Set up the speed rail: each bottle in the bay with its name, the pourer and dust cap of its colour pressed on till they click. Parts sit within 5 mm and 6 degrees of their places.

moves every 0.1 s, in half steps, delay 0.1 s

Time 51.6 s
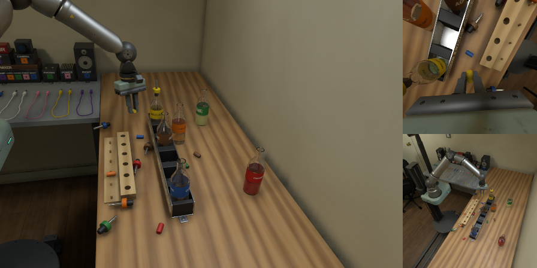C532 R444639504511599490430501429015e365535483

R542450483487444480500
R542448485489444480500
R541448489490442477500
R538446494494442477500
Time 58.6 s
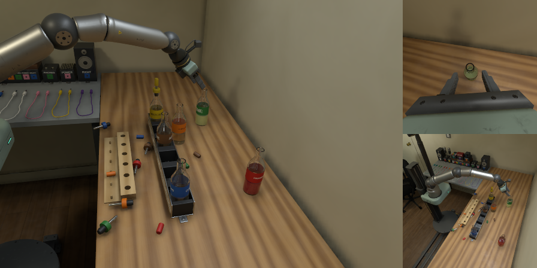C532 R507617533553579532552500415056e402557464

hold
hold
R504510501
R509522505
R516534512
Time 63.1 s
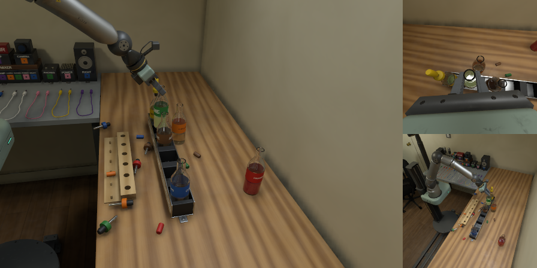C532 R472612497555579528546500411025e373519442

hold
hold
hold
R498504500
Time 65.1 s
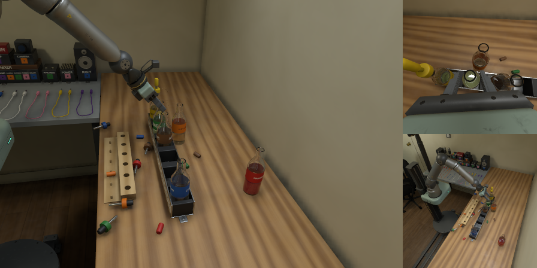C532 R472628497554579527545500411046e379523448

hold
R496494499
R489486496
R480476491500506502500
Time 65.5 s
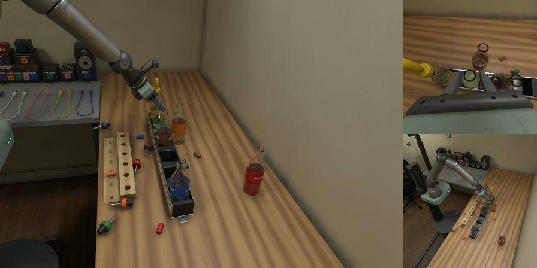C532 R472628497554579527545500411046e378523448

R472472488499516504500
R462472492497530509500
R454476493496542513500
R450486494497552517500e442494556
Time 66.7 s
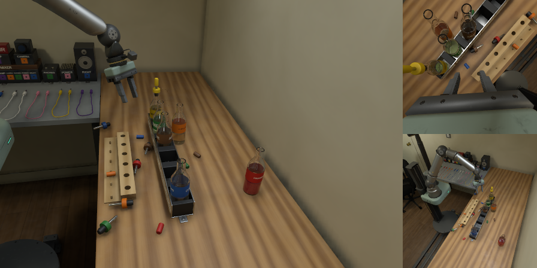C532 R441622495528594482446500416046e355521470

R446516507514562514481
R445518509516562512500
R445518509518562509500
R447518511517562507500
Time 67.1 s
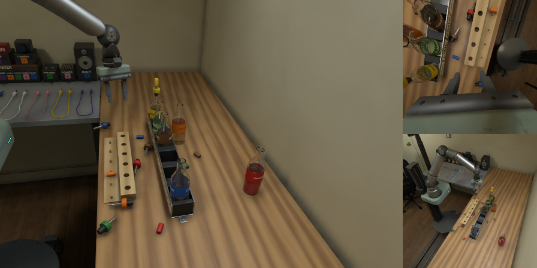C532 R429626497510598484413500451046e354522471

R447520513519562505500
R449522512521560503500
R449524510520562501500
R451528512520562499500
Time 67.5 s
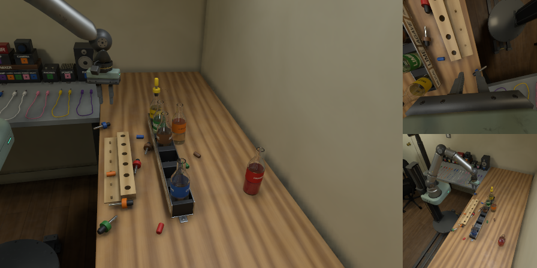C532 R417630499501600497400501497027e351519469

R454530514520560497500
R459532513519560493500
R464536514517562491500
R472540513515558490500
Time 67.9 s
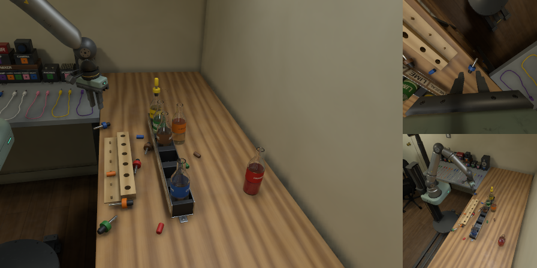C532 R407637502505599511410500543027e345517466

R482544511513552490500
R489540508509542492500
R497534507505530493500
R501526506503516495500
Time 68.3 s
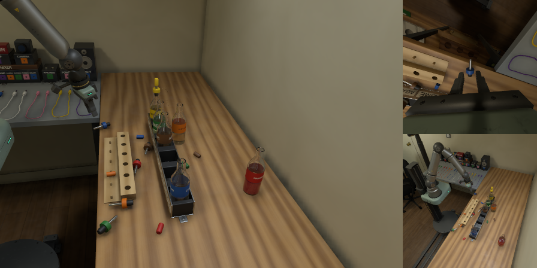C532 R403646504517597516434500575027e342518470

R503516504
R502508502
R500502500500500500500
hold
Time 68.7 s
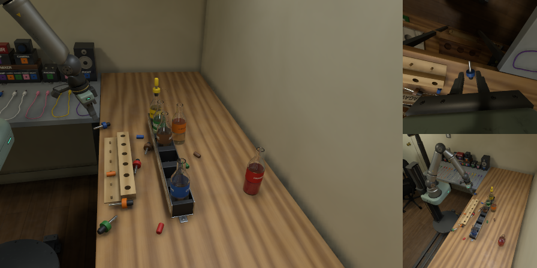C532 R403650505520597516440500580027e343520473

hold
hold
R503512504
R507526507
R510538511500502500500
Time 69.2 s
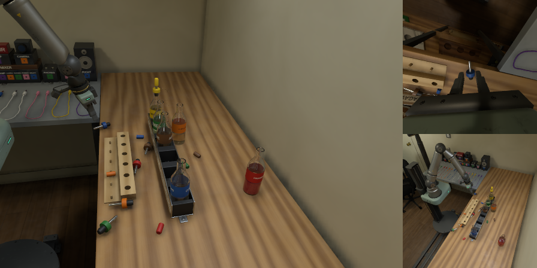C532 R403651505521597516440500580027e344521474

R510546511
R509546509
R509540507
R507526505
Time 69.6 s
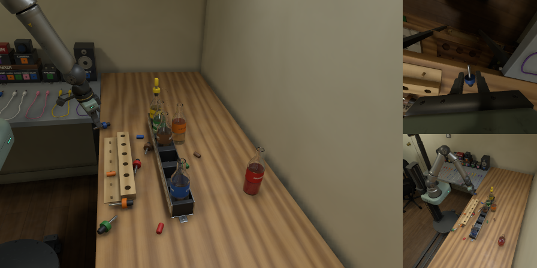C532 R405661508521597515440500580027e352526478

R505514503
R500506500
hold
hold
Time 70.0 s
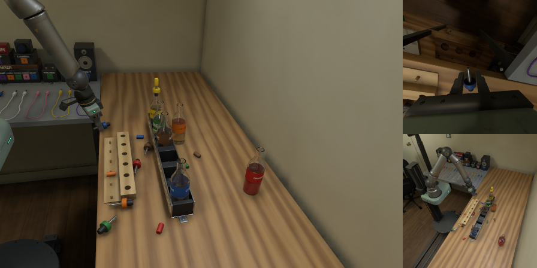C532 R406665508521597515440500580027e356528479

R500500500500500500473
hold
hold
hold
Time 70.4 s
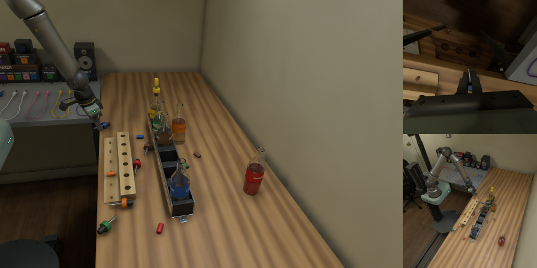C532 R406665508521597515440500580008e356528479

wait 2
R500494498
R497486496
R498472490500494502500
R503460483497486505500
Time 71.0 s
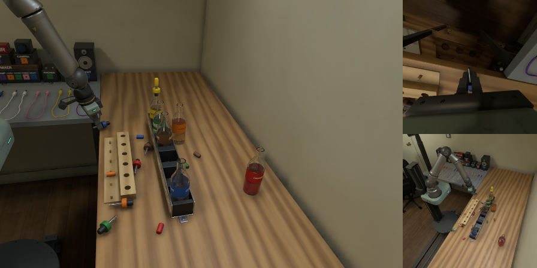C532 R406662508520597515440500580008e355527479

R515446469493474507500
R526438457489462510500
R541438443486452512500
R554442433482444513500
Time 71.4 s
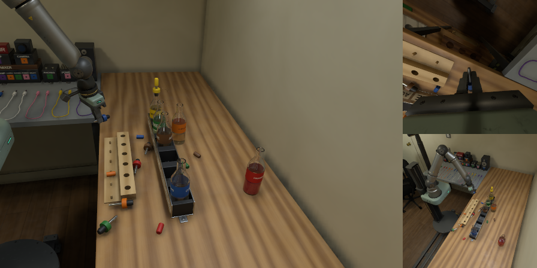C532 R410650500511598513423500564008e351522472

R563446423480442511500
R564448421477442510500
R567450424477440506500
R569452424476440504500
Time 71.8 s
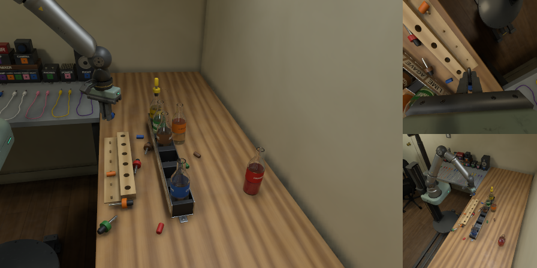C532 R424638483500600500403500523008e357520466

R569454422476440500500
R569456424475440498500
R567456426477440496500
R567458426479440493500
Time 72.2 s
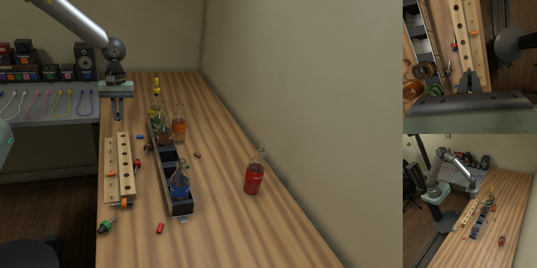C532 R439627466504598482403500477008e362520462

R569458426480438489500
R569460428480438487500
R569460428481440485500
R568462430483440484500
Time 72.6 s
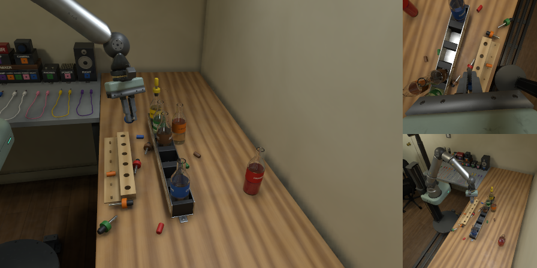C532 R455618450523594474424500435008e364518457

R568462430487438482500
R568464430489440480500
R568466430488444476500
R568468432489448469500
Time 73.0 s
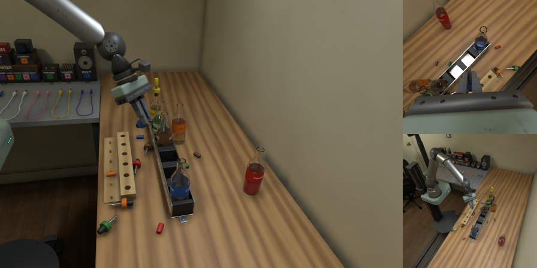C532 R470610434547586481461501408008e364515446

R568470432489460459500
R568472432490472451500
R565480437491484443500
R561486438492492438500
